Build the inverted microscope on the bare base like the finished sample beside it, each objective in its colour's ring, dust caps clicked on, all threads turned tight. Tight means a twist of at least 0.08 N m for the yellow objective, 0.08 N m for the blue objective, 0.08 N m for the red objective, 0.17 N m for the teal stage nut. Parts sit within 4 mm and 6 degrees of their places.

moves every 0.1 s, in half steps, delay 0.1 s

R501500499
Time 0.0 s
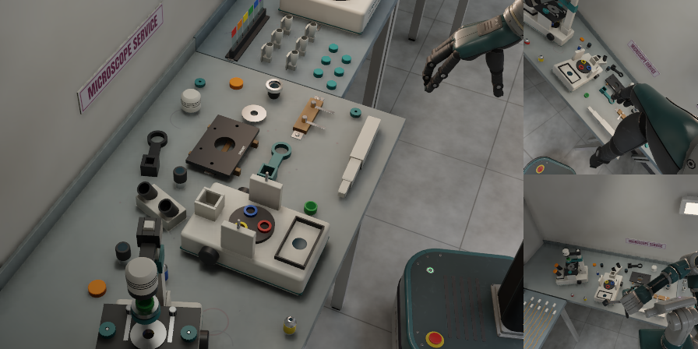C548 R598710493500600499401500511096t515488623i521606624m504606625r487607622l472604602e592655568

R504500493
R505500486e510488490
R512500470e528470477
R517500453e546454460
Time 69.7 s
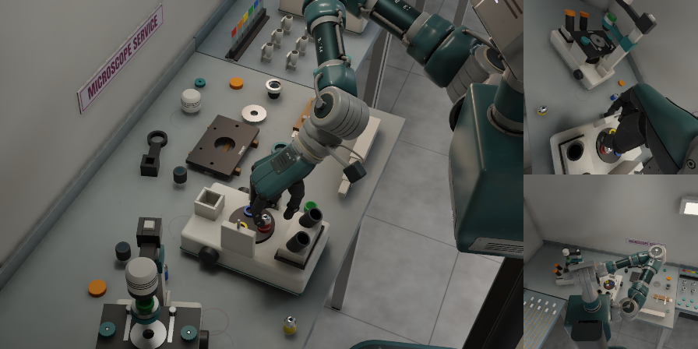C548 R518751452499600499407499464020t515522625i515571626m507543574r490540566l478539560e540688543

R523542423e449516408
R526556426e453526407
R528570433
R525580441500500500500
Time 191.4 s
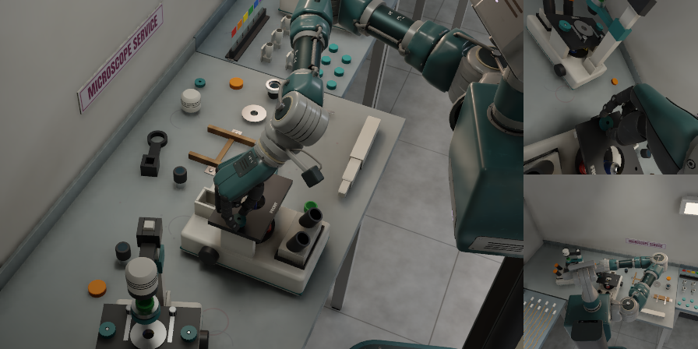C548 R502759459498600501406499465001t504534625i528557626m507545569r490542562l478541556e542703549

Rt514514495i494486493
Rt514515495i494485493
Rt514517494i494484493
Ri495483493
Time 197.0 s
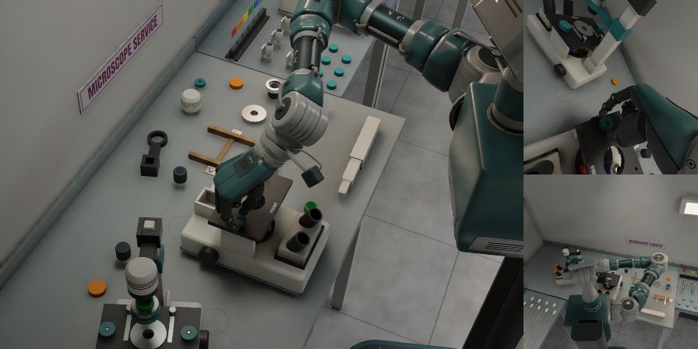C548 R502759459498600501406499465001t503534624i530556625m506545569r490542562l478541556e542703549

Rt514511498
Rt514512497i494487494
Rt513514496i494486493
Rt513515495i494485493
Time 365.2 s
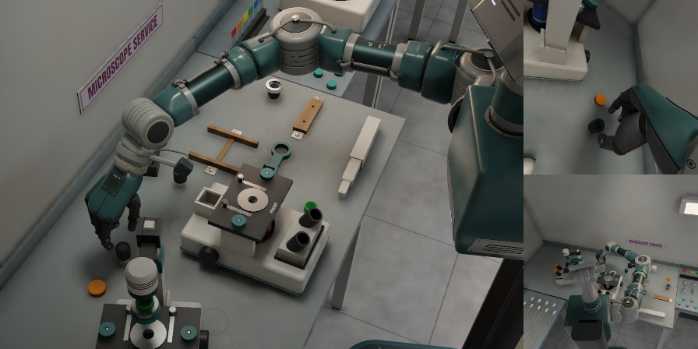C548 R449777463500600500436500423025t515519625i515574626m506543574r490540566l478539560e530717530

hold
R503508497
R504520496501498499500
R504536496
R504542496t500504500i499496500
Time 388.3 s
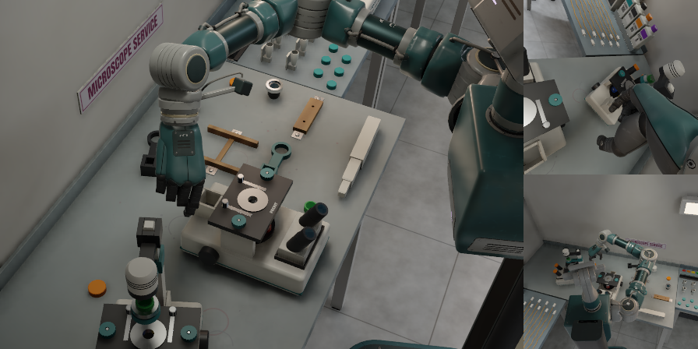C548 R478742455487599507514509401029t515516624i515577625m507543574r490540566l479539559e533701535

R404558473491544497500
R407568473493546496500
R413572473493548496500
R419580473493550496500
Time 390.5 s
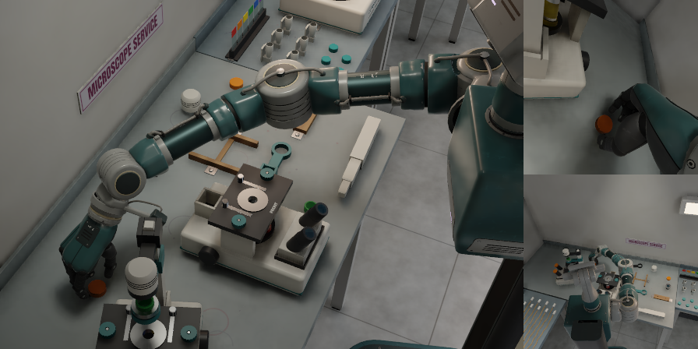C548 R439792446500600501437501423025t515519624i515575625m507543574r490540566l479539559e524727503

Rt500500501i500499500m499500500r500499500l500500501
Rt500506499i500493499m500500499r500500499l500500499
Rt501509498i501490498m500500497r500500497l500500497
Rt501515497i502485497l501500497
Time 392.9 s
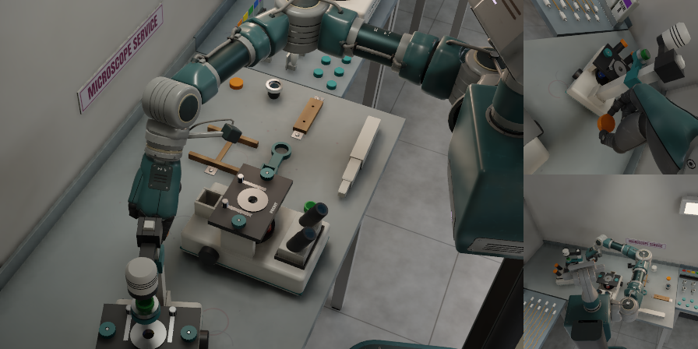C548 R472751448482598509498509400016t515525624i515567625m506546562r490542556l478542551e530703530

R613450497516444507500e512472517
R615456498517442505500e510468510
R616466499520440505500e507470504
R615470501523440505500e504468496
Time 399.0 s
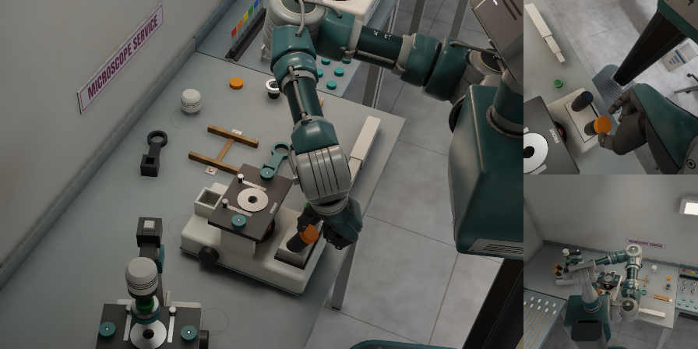C548 R537758452459590517591539514022t515522624i515573625m507543574r490540566l479539559e526696516

Rt500511500i501488500
Rt500502500i500496500
Rt501505499i501494498r500500499
Rt500501500i500497500r500501500
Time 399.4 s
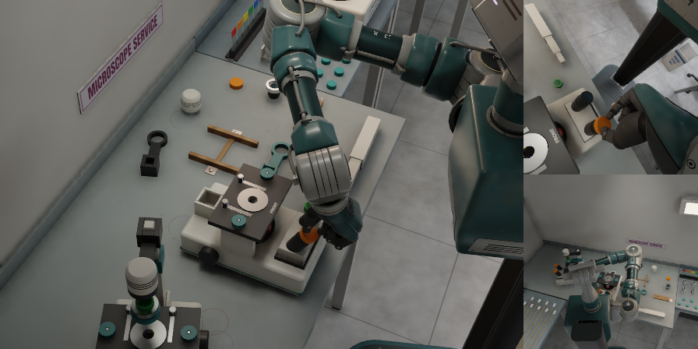C548 R537758452459590517591539514006t515531624i515561625m507543574r490540566l479539559e526696516

Rt500503500
Rt500502501
Rt500506499i501495498r500500499
Rt499500500i500499500r500499500
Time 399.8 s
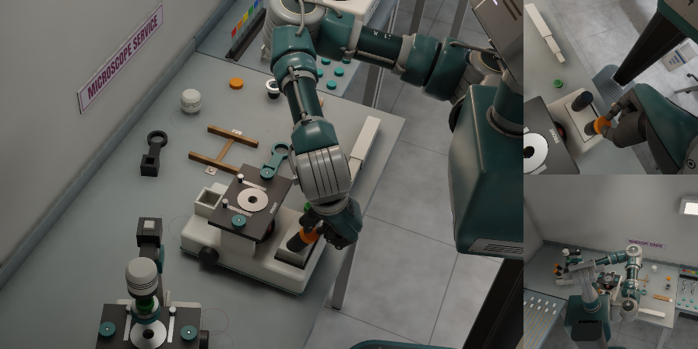C548 R537758452459590517591539514001t515535624i516558625m507543574r490541566l479539559e526696516

R501502499t499500500
R499506499t500499501
R497510500
R494514500i500501500
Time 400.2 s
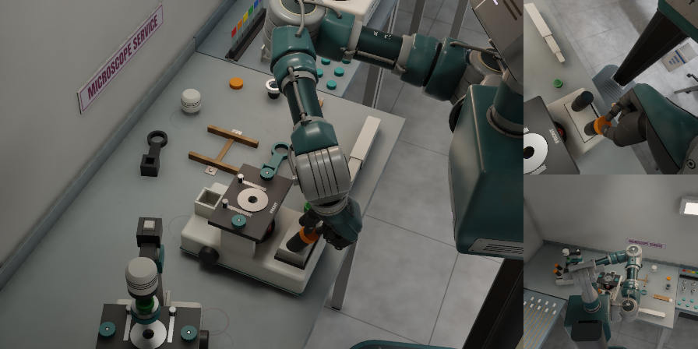C548 R537759452459590517591539514000t515535625i516557625m507543574r490540566l479539559e526697516

R493518502
R490522502t500501499
R489522503i500503501
R489524503i499503501
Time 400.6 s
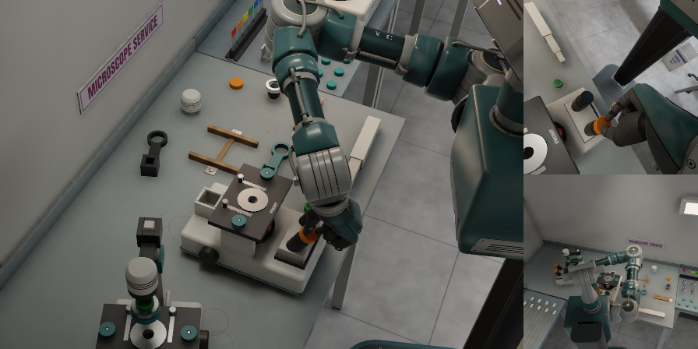C548 R537759453458589517591539514000t516534625i516556625m507543574r490540566l479539559e526697516

Ri499504501
Rt500508498i500498499r500501499
Rt500514496i501492497m500500497r500500497l500501498
Rt501519494i502487495l501500497
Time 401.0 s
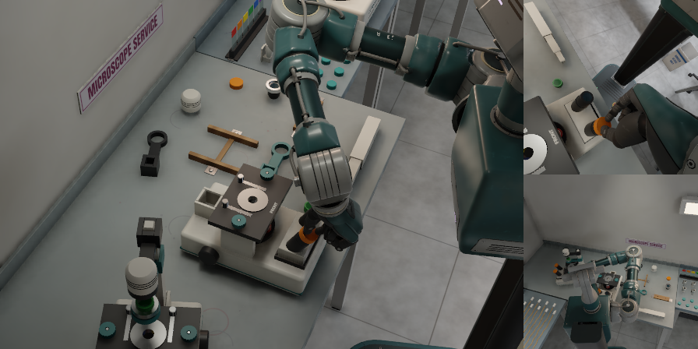C548 R537759453458589517591540514001t515534624i516555624m507543574r490540566l479539559e526697516

Rm500500497r500500497l501500497
R494518503m500500497r500500497l501500498
R499510504m500500497r500500497l500500498
R500508503m500500497r500500497l500500498
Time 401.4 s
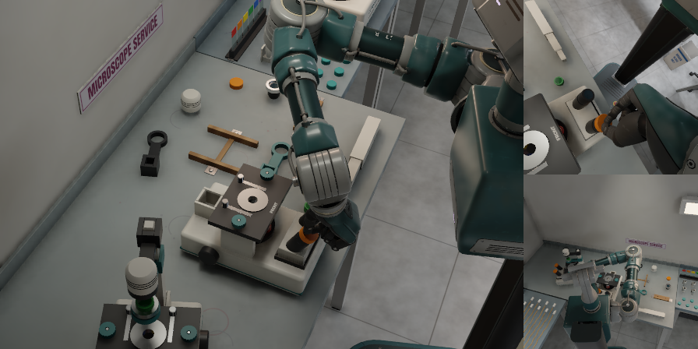C548 R536759452457589517590541514000t516538623i517549622m507543569r490540562l479539555e526697516

Rt499497501i498509503m500500503r500500502l500500502
Rr500500504
R501500499500500500500t500496502
Ri499506503m500500502r500500502l500500502
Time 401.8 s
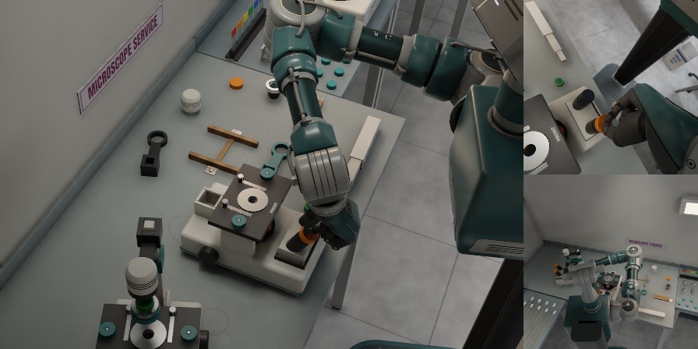C548 R536759453458589517591540514000t515538623i517553624m507543571r490540564l479539557e526697516

Rt500496501i499506502m500500502r500500502l500500502
Rt500499500i499506502m500500502
Rt500501500i499507502l500500501
R501506501i499507502l500500501
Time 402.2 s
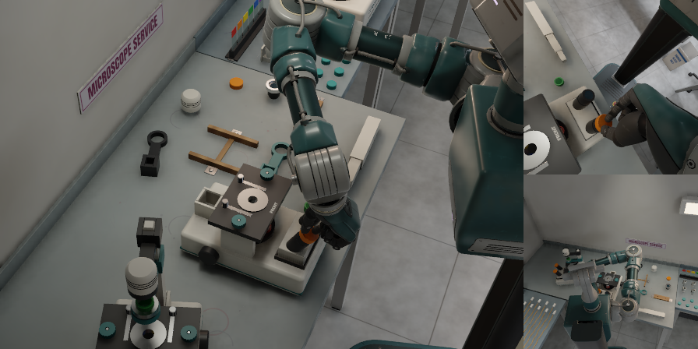C548 R536759452458589517590540514000t515534625i516555625m507543574r490540566l479539559e526697516

R500514503i499508502
R501508501501500499500
R506492500t500501499i498510502
R507480498i498511502
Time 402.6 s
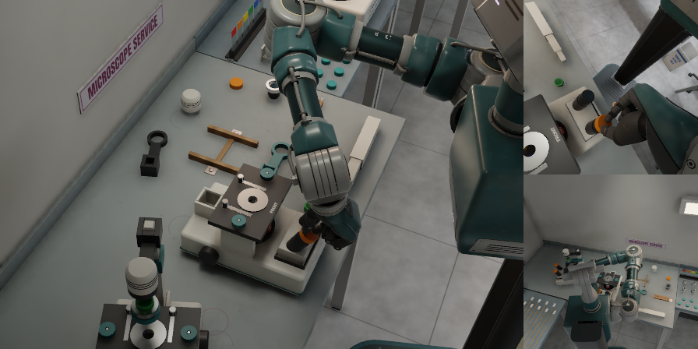C548 R536759453458589517591540514000t515535625i516555625m507543574r490540566l479539560e526697516

R508476497i499505501
R507482496i501497499
Ri501495499
hold
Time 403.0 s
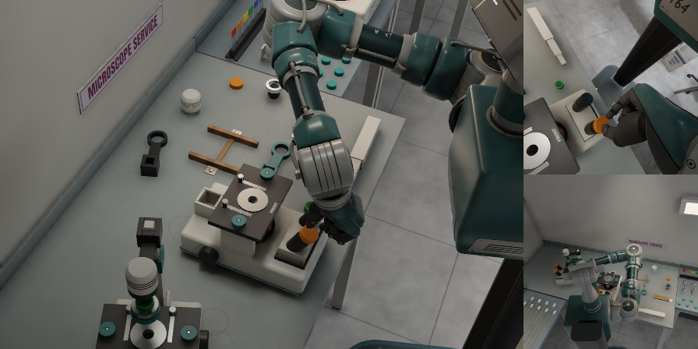C548 R537755452459589517591539514001t515536624i516561626m507543574r490540566l479539560e526695516

R501500499i500498500
hold
R501498499i500499500
R503490497e500490500
R503478497e500476503
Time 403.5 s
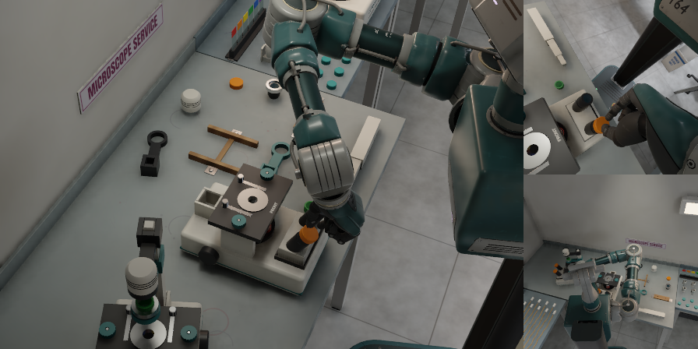C548 R537755453459589517591539514000t515536624i516558626m507543574r490540566l479539560e526695516

R503466497e500462503
R501456499e500458503
R501446499e500452503
R501440499e501448501
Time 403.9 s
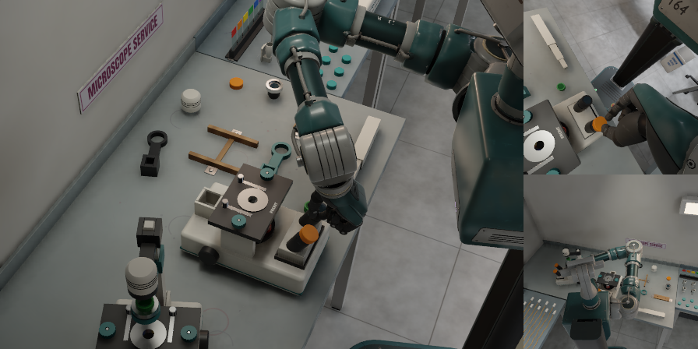C548 R537747453459589517591539514000t515536624i516558626m507543574r490540566l479539560e526688516

R503446497e501450501
R503456497e500458503
R501464499e499462501
R501458499e499458501
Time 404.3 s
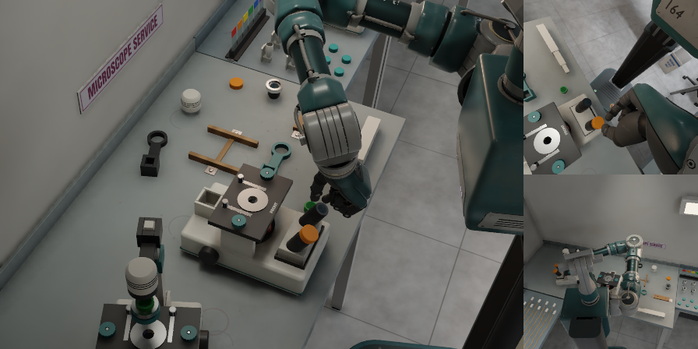C548 R537736452459589517591539514000t515536624i516558626m507543574r490540566l479539560e526678516

R503454497e500454500
R503454497e500456500
R503456497e500456500
R501456499e500458503
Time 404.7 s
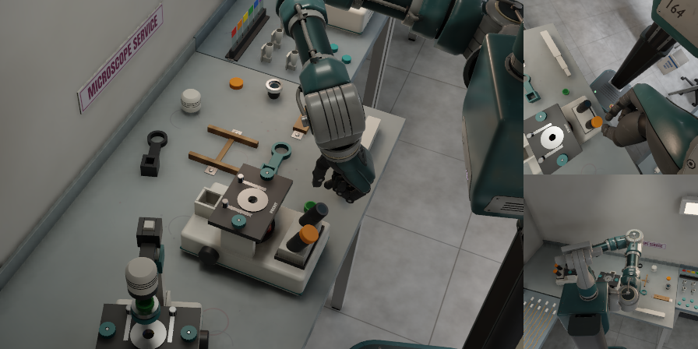C548 R537727452459589517591539514000t515536624i516558626m507543574r490540566l479539560e526669516

R501458499e500458503
R501456499e500458503
R503454497e500456500
R501456496e500458500
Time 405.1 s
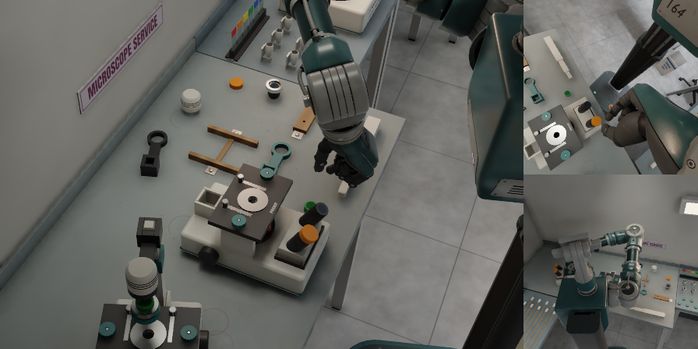C548 R537718453459589517591539514000t515536624i516558626m507543574r490540566l479539560e526660516

R501462496e500462500
R503466497e499466501
R503466497e499464501
R503470497e499466501
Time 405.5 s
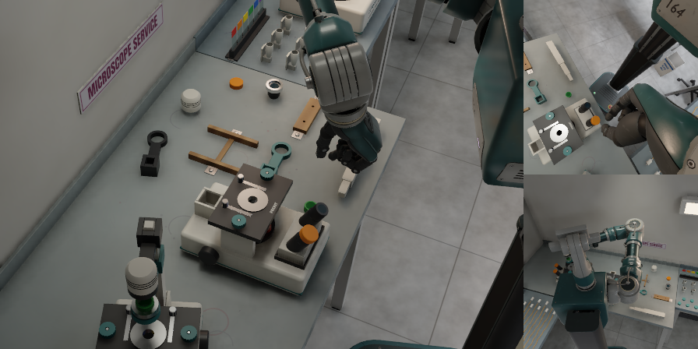C548 R537710452459589517591539514000t515536624i516558626m507543574r490540566l479539560e526652516

R501480499e499476501
hold
hold
R503500497
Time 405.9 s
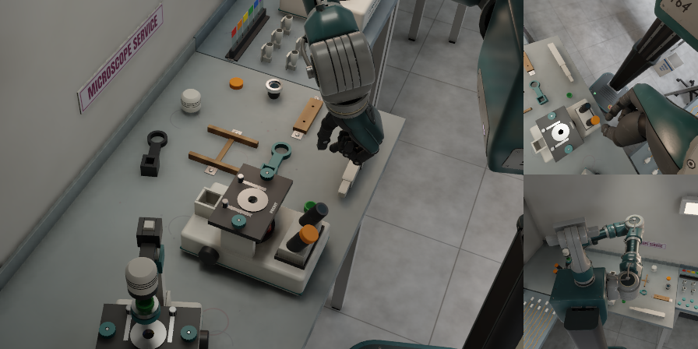C548 R537707453459589517591539514000t515536624i516558626m507543574r490540566l479539560e526647516

hold
hold
R500500506500502500500t500495501i499504500
R496500519497504500500t500490501i499510500
R490504534494510500500t500485500i499515500
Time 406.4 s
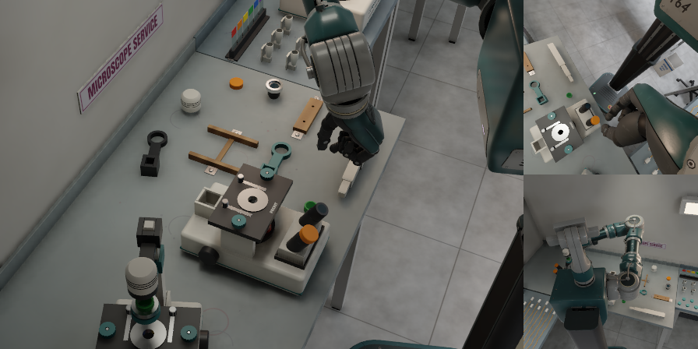C548 R537707453459589517591539514001t515535624i516559626m507543574r490540566l479539560e526647516

R483506547492518500500t500485500i500515500
R476510554486532500500
R472512556479544502500
R470516552475552501500
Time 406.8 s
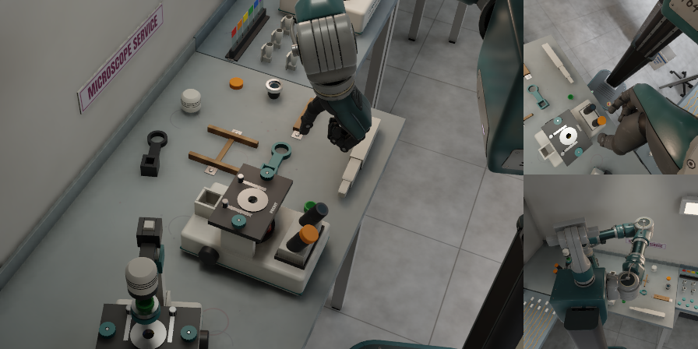C548 R533709462461590517592540500026t515519625i515576626m507543574r490540566l479539560e531650530

R470518549475556501500e564524599
R466518548475558501500
R466520548476558502500
R465522549477558501500
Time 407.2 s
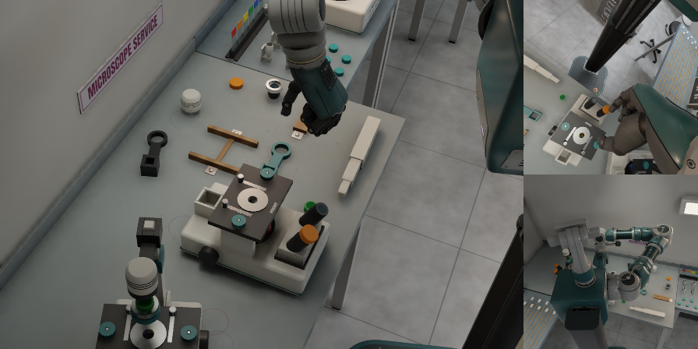C548 R527712473466593514583537458028t515517625i515577626m507543574r490540566l479539560e543655550

R465524552479558499500
R462526555479558499500
R464530559479558499500
R462532563480560501500e579514550
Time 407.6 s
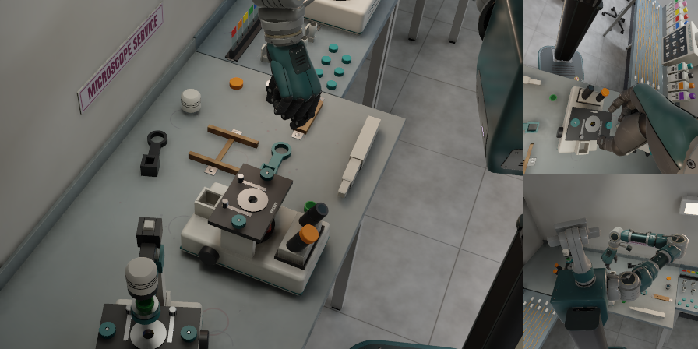C548 R519717485472595512558527423028t515517625i515577626m507543574r490540566l479539560e558661564

R464532568482560499500
R465534575482560499500
R467538579483560498500
R469540586484560496500
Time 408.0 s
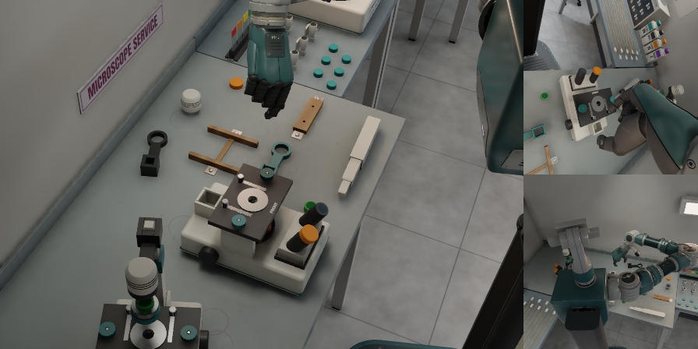C548 R512724499477597509521514403028t515517625i515577626m507543574r490540566l479539560e573665572

R472542591486560498500
R476546596486560498500
R479548598487558496500
R482548598490556496500
